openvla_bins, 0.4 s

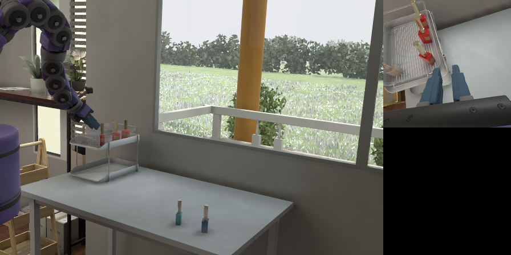R -412 -9 1825, 44 60 67, 76 14 -63, 21. Base. Camera 617, 5 -98 -18

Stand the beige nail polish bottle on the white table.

75 108 178 135 98 119 56 128 128 128
